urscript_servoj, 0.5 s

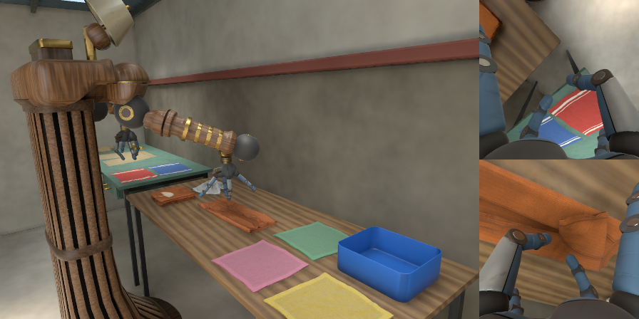R joints 42 71 -101 109 68 -86 7, 598 -122 95, 0 0 -100, 46 89 0, 45, tips 0 -33 179, 143 0 160, 0 32 179, -146 0 157. L joints 107 110 -112 125 95 -61 8, 360 621 238, 0 0 -100, -100 9 0, 44, tips 0 32 179, 144 0 159, 0 -32 179, -146 0 158. Torso joints 380. Base. Camera -379 -1419 649, 62 75 -22, 77 -64 -4
servoj([0.7392, 1.2305, -1.7711, 1.9029, 1.1859, -1.5050, 0.1143]) # right
rq_move(196) # right
set_thumb([0.000, -0.033, 0.179]) # right
set_index([0.143, 0.000, 0.160]) # right
set_middle([0.000, 0.032, 0.179]) # right
set_ring([-0.146, 0.000, 0.157]) # right
servoj([1.8611, 1.9222, -1.9557, 2.1772, 1.6618, -1.0632, 0.1320]) # left
rq_move(197) # left
set_thumb([0.000, 0.032, 0.179]) # left
set_index([0.144, 0.000, 0.159]) # left
set_middle([0.000, -0.032, 0.179]) # left
set_ring([-0.146, 0.000, 0.158]) # left
set_torso([0.380])
set_base([0.000, 0.000, 0.0000])

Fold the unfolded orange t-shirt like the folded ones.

servoj([0.5525, 1.2398, -1.7610, 1.8239, 1.1961, -1.5043, 0.0032]) # right
set_index([0.147, 0.000, 0.157]) # right
servoj([1.8619, 1.9221, -1.9552, 2.1765, 1.6635, -1.0633, 0.1300]) # left
set_index([0.147, 0.000, 0.157]) # left
set_ring([-0.145, 0.000, 0.158]) # left
set_base([0.000, 0.000, 0.0001])
